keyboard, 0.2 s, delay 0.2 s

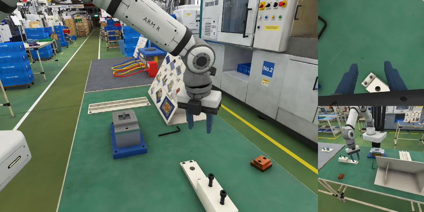R 112 301 519, 11 98 19, 87 0 -50, 46. Base. Camera 405, -2 40 91, 100 4 0

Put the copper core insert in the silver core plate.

> d41 f11 s18 i2 e8 l2
